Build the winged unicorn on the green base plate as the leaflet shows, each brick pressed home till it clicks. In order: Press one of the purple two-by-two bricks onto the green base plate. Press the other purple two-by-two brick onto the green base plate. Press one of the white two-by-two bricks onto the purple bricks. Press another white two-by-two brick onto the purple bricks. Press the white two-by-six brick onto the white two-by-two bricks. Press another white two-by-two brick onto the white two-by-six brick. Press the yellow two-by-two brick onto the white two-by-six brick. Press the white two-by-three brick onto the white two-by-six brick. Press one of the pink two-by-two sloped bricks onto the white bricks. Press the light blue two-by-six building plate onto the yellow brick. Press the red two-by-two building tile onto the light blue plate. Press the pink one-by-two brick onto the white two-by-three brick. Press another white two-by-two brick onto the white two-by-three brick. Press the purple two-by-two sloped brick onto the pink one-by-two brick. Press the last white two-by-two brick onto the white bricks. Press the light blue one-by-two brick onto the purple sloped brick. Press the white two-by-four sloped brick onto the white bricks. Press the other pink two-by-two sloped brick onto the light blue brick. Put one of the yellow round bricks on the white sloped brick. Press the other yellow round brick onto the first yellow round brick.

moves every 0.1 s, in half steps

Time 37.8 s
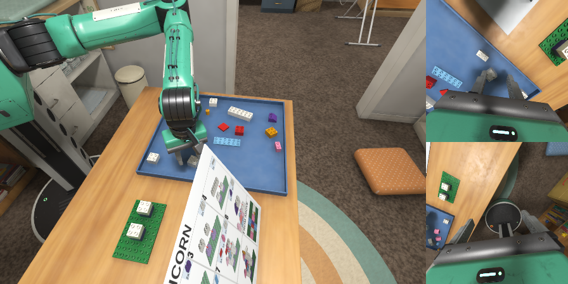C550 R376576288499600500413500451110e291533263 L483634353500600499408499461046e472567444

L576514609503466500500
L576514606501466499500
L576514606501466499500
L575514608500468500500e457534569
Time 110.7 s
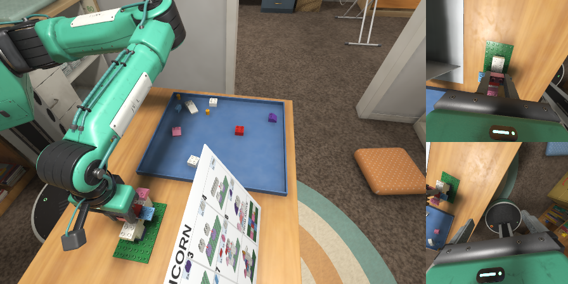C550 R376576288499600500413499451110e291533263 L447622302500600500401500517031e473553390

hold
L504504498
L506508500
L506514500500500503500
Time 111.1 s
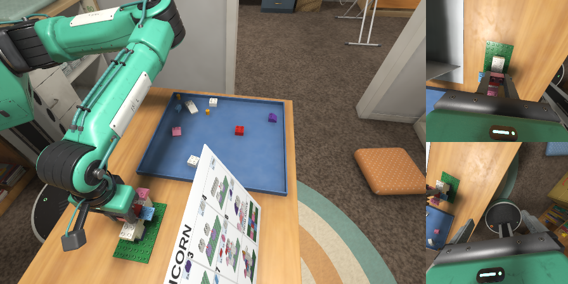C550 R376576288499600500413499451110e291533263 L447622302500600500401500517031e473553390

L506522503
L504532504
L504532504
L503524503
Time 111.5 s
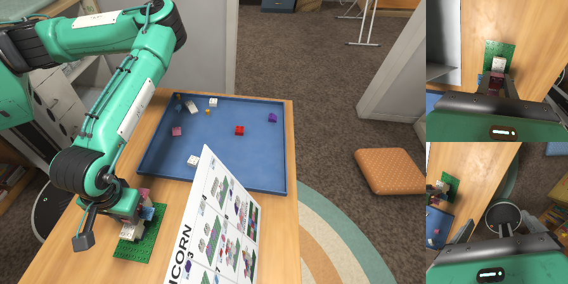C550 R376576288499600500413499451110e291533263 L447627302499600500401499517031e474556390

L503514503
hold
hold
L503508500501500501500
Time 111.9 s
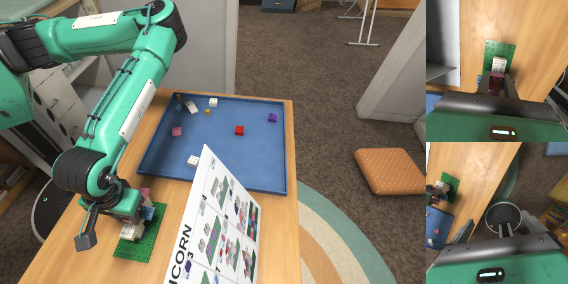C550 R376576288499600500413500451110e291532263 L447628303499600500401499517031e474556391

hold
hold
L501500499499500501500
L500494497497498500500
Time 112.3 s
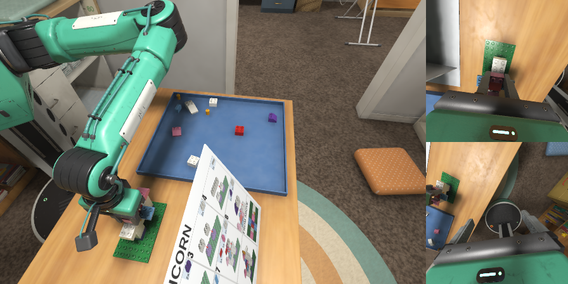C550 R376576288499600500413499451110e291533263 L447628303498600500401498517031e474556391

L500498497
L501506499
L504510501
L504512501
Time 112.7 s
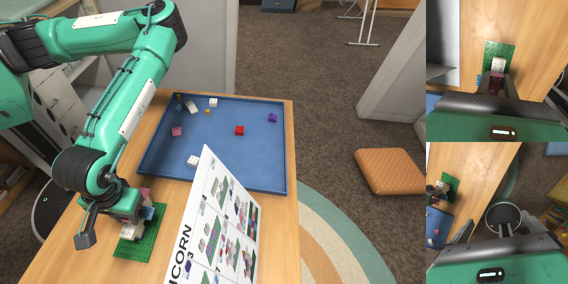C550 R376576288499600500413499451110e291533263 L447628303499600499401499516031e474556391

hold
L503506500
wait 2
L503510500
L503516500
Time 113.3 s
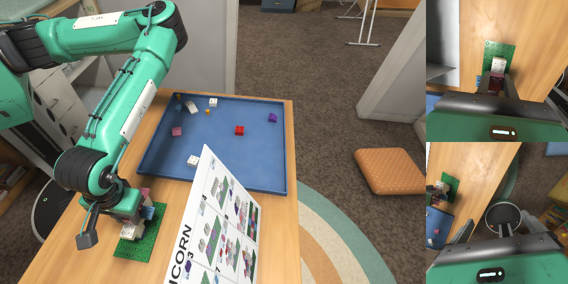C550 R376576288499600500413499451110e291533263 L447629303499600499401499516031e474557391

L504518501
L504518501
hold
hold
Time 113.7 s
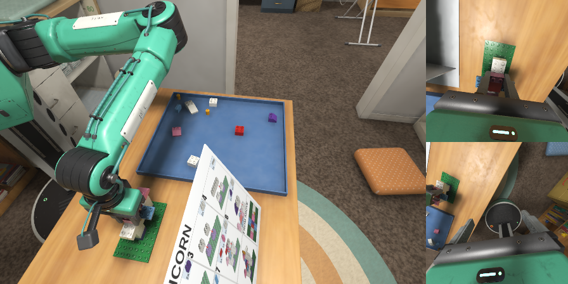C550 R376576288499600500413500451110e292533263 L447629303498600499401499516031e474557391

L506514503535500494500e478478430
L504508504568500489500
L501500501582500486500
L501492501575500487500
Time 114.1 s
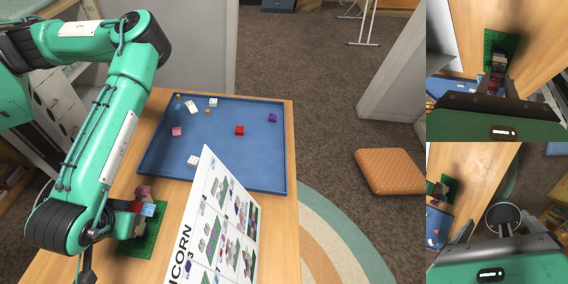C550 R376576288499600500413500451110e291533263 L447628303506590544401498516031e467554370

L502496504546500491500
L502504504517500497500
L503510506
L504512504
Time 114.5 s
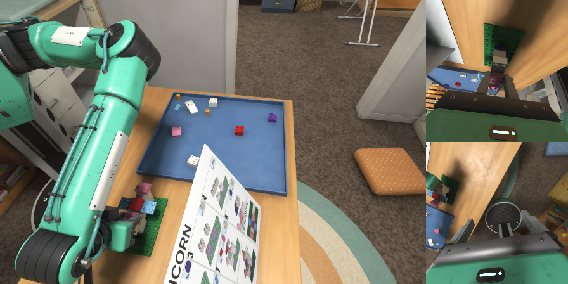C550 R376575289499600500413499451110e292532263 L448629305508583556401499515031e462556360

hold
hold
hold
hold
L501494499
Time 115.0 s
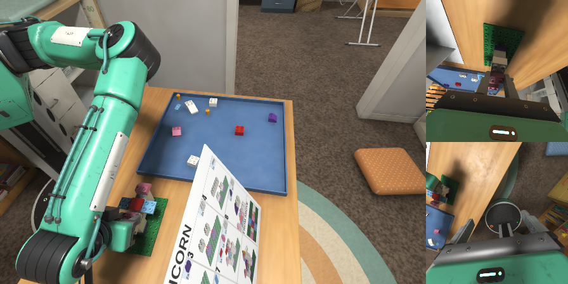C550 R376576288499600500413500451110e292533263 L447629305508582556401499516031e462556360

L501480499e496476502
L501470499
L501472499
L504484498
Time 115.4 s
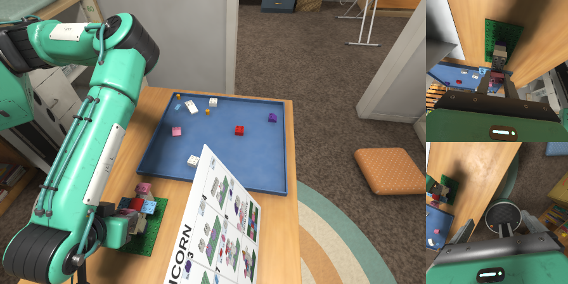C550 R376576288499600500413499451110e291532263 L447623305508583556401499516031e462552361

L504498498
hold
hold
hold
hold
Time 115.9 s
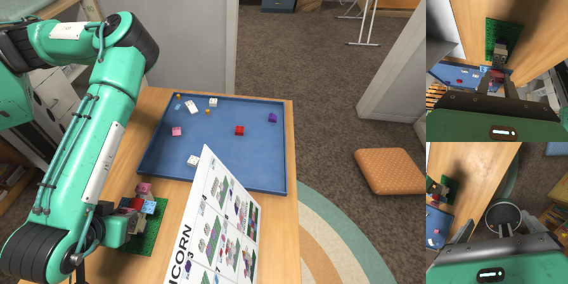C550 R376576288499600500413499451110e292532263 L447622304508583556401499516031e462552361

L504504501486500503500
L503504503470500505500
L504502504463500507500
L503502503463500507500
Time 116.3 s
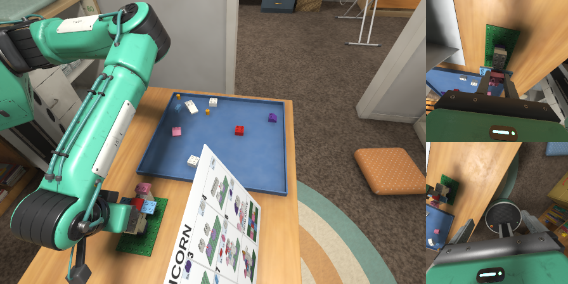C550 R376576289499600500413499451110e292532263 L448622305505593537401499516031e467551371

L504504501465500506500
L503504500465500506500e522496564
L503502500463500507500
L503502503466500507500
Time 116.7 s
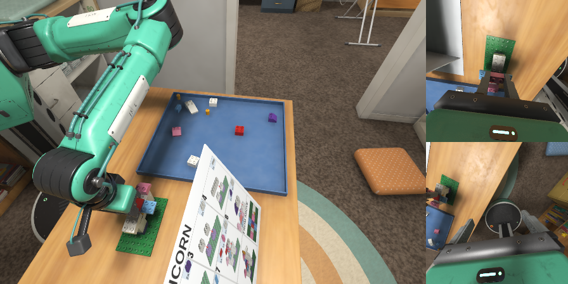C550 R376576288499600500413500451110e291532263 L448621306501599510401499516031e472552386

L503510503480500504500
L503522500
L503532497
L504534501
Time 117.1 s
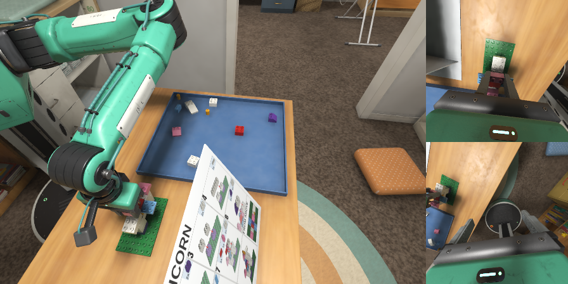C550 R376576288499600500413500451110e291533263 L448625306500600505401499516031e474554391

L504528504
L503518506
L503512503
hold
hold
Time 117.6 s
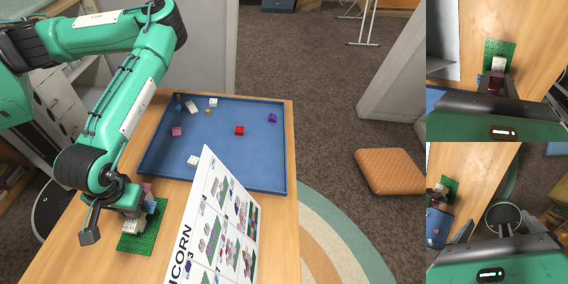C550 R376576288499600500413500451110e291532263 L448628307500600504401499516031e474556392

L503504500499500501500
L503498497e497484500
Le497486497
L500504500
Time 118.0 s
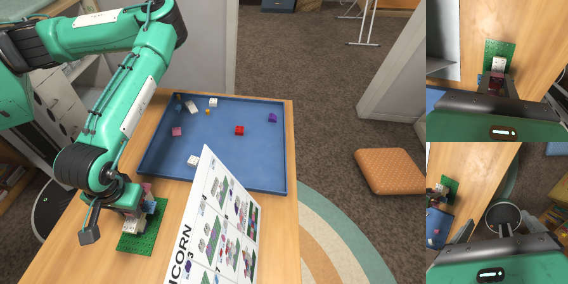C550 R376576288499600500413499451110e292533263 L448627306499600504401499516031e474555392

L503510503
L504512504
L504510501
hold
L503510500
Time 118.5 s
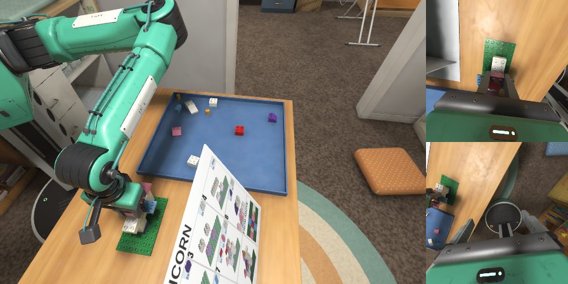C550 R376576288499600500413499451110e291533263 L448628307500600504401499516031e474555392

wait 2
L503502500
L503498497500498500500
L503500497
L501506501
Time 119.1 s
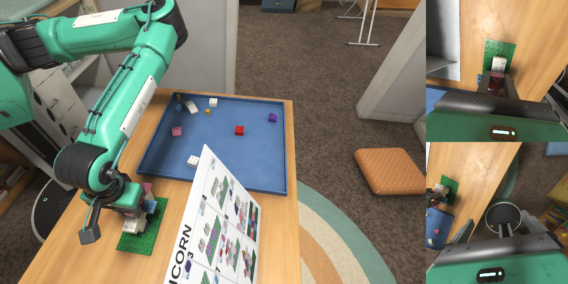C550 R376576288499600500413499451110e291533263 L448627307500600503401499515031e474555392

L503510503
L503512503
hold
hold
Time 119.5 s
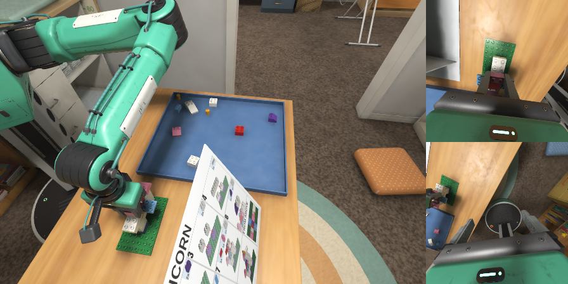C550 R376575288499600500413500451110e291532263 L448628307500600503401499515031e474555393

L503502500
L504498498
L504500498
L501506501
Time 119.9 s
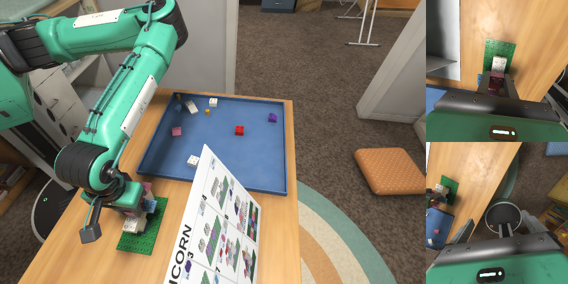C550 R376576288499600500413499451110e291533263 L448627307500600503401499515031e474555393

L503510503
L503512503
hold
hold
L504502498
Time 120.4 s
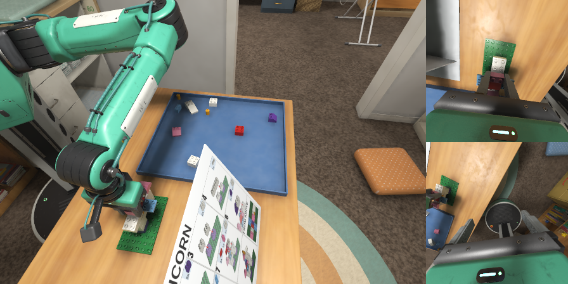C550 R376576288499600500413500451110e291533263 L448628308500600503401499515031e475556393

L503498497
hold
L501506501
L503510503
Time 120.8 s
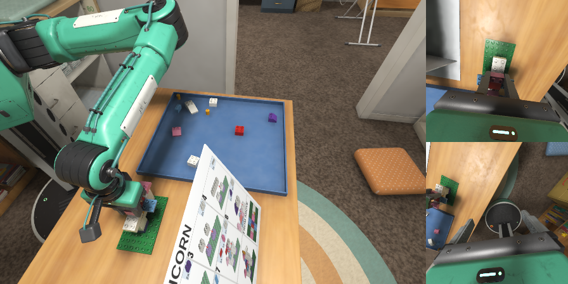C550 R376576288499600500413499451110e291533263 L448627308500600503401499515031e475556393

L503512503
L504510501
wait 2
L504514501
L504518501
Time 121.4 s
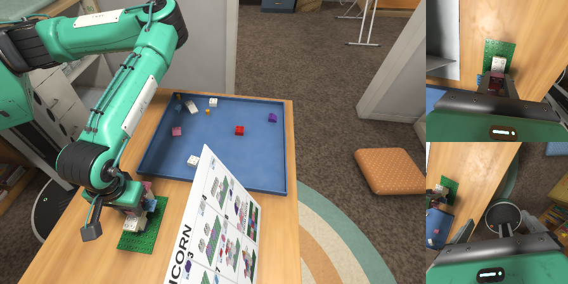C550 R376576288499600500413500451110e291533263 L448628308500600503401499515031e475556394

L504522501
L504526501
hold
hold
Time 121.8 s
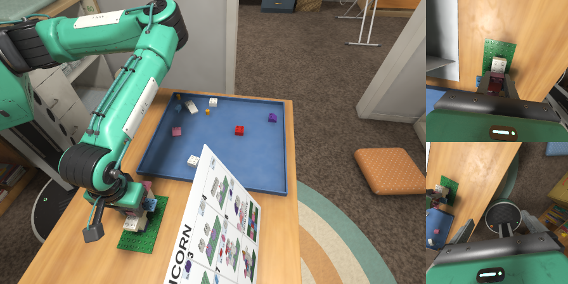C550 R376576288499600500413499451110e292533263 L448629308499600503401499515031e475557393

hold
L503512500
L503510500
L503506500
L503506500500500500510
L503504500500500500508
hold
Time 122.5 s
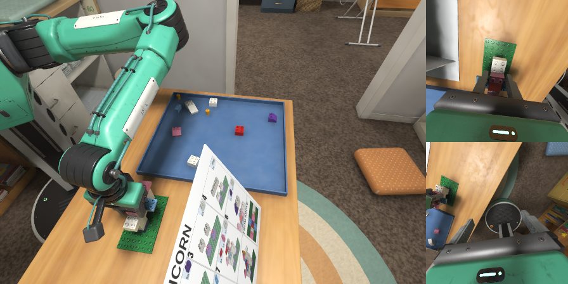C550 R376576288499600500413499451110e291533263 L448629308500600503401499515039e475557394

hold
L503500497
L503480497e497480500
L504462498e496472502
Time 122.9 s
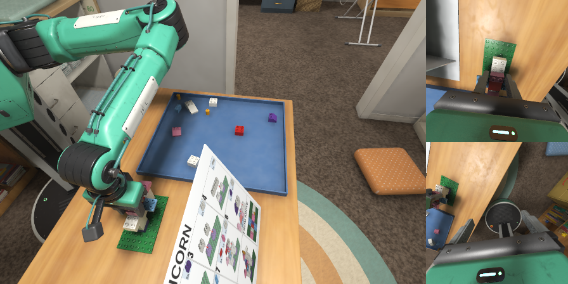C550 R376576288499600500413499451110e291532263 L448627308500600503401499515039e475555394

L503472500
hold
hold
L503504497499500501470
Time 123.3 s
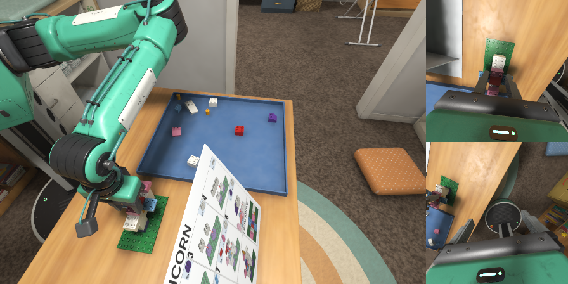C550 R376576288499600500413499451110e291532263 L448623308500600503401499515039e474553394

hold
hold
L503504500
hold
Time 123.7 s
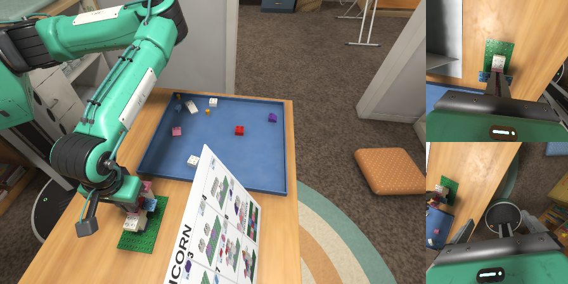C550 R376576288499600500413499451110e291532263 L448623308499600503401499515007e475554395

L503508497
L501512493
L501520496
L503524500
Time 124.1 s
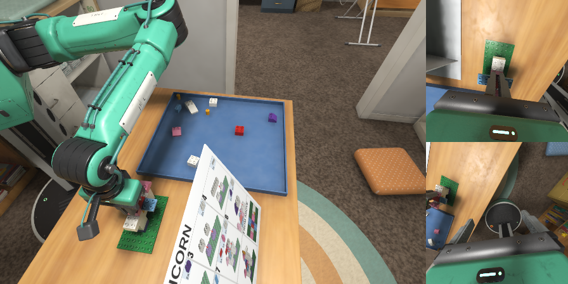C550 R376576288499600500413499451110e291532263 L448625307499600503401499515007e474554394

L504528501
L506536503
L506538503
hold
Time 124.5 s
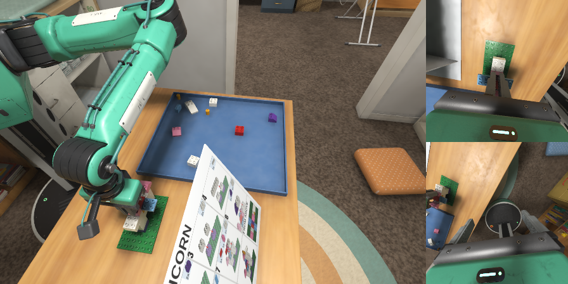C550 R375575289500600500413500451110e292532263 L448625307500600502401499515007e475555394

hold
hold
L506528503
L504520501
L504512501
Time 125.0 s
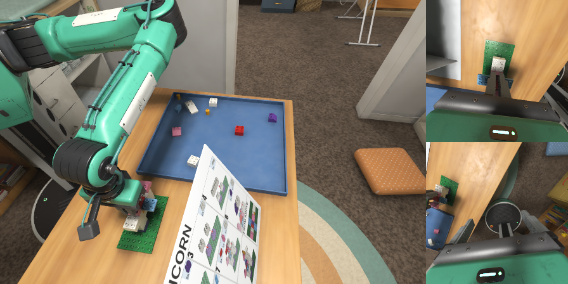C550 R376576288499600500413499451110e292533263 L448625307499600503401499515007e475555393

L503504500
L503500500
L503498500
L501498499
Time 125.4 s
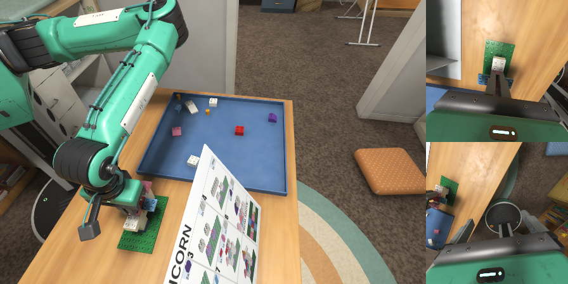C550 R376576288499600500413499451110e292532263 L448625307499600503401499515007e475555394

L501500499
hold
hold
L503498500
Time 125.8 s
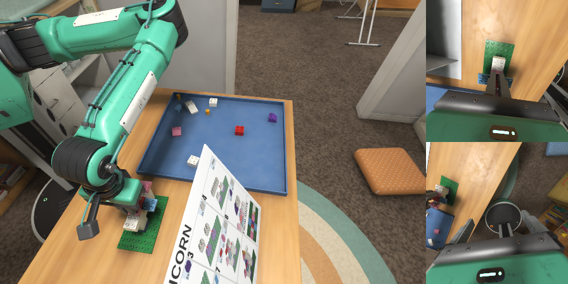C550 R376576288499600500413499451110e291532263 L448624307499600503401499515007e475555394

L503492500
L504488501e496482499
L507488507500500500538
L519488523500504500500
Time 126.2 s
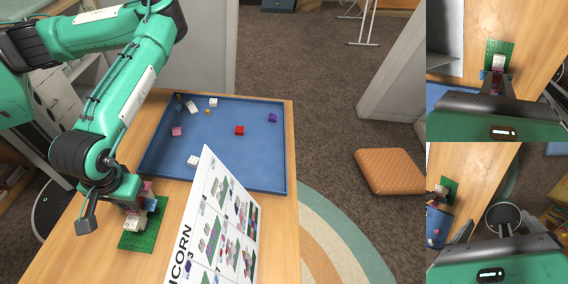C550 R376576288499600500413500451110e291533263 L449621309500600503401499516032e474553395

L534490545500508500500
L551494569500510500500
L563500588499514501500
L569510597499516501500e503522609
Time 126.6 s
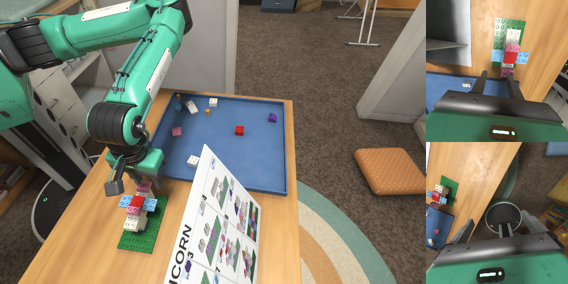C550 R376576288499600500413500451110e292533263 L460619325499600501403499525045e476556412

L572520599500516500500e495524608
L569538599500516500500e490534608
L567554598500516500500
L564564590500514500500
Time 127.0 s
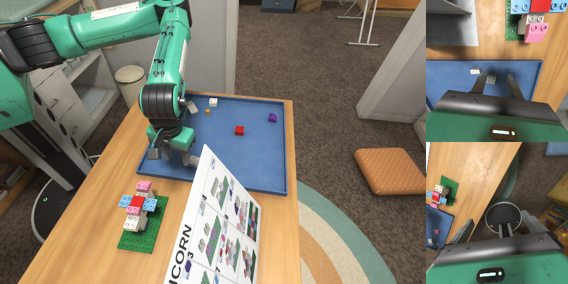C550 R376575288499600500413500451110e291533263 L475628347500600500407500537045e474564436

L555566576500512500500
L540562554500510500500
L524552533
L512530514500502500500
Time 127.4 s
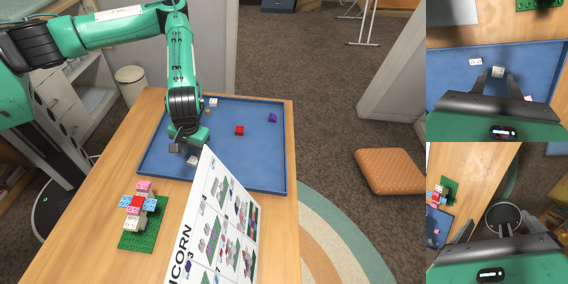C550 R376576288499600500413499451110e291533263 L482639358500600500409500542045e471570447

L506512503
hold
hold
L499522501
L496542504
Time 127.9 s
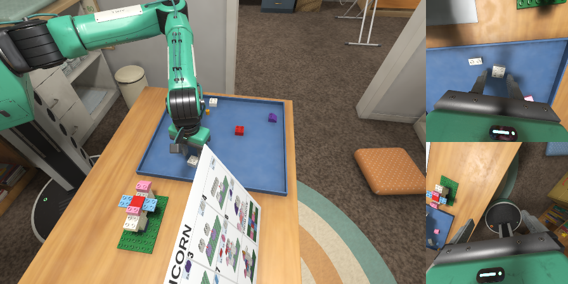C550 R376576288499600500413499451110e291533263 L482641358500600500409500542045e471570448

L499548501500498500500
L501544501
L503528500
hold
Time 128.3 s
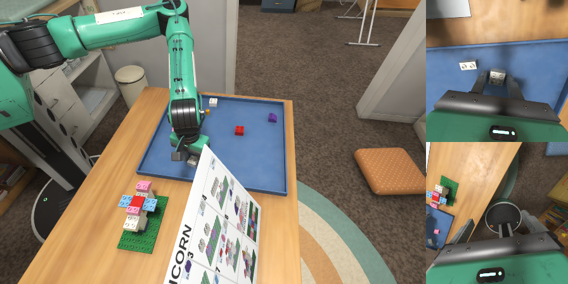C550 R376576288499600500413499451110e291533263 L482649358500600500409500541045e472571447

L503504500
L503504500500500500460
L503504500500500500460
L501504499500500500467
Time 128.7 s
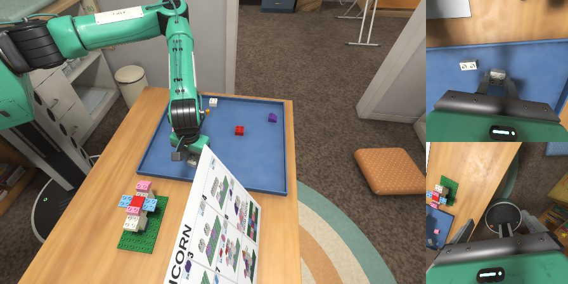C550 R376576288499600500413499451110e291533263 L482649358500600500409500541031e472571447

hold
hold
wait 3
L503488500
L504468498
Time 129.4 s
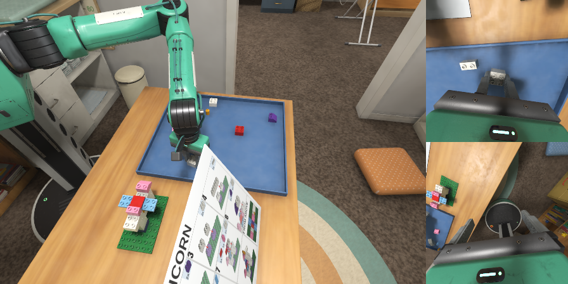C550 R376576288499600500413499451110e291533263 L482648358500600500409500541031e471571447

L501456496
L497448489
L485444469501496501500
L471440446501492501500e513470457
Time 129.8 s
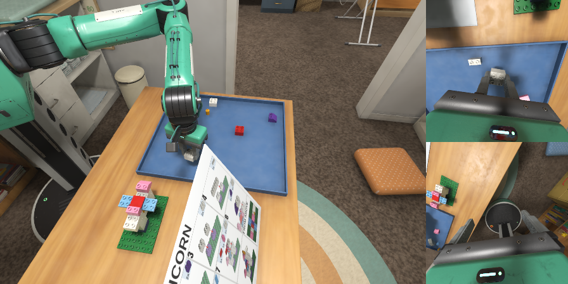C550 R376576288499600500413499451110e291533263 L480636355500600500408500540031e472570446

L456440421500490500500
L444442399500486500500
L437452389500484500500
L435460385499484501500e510450384
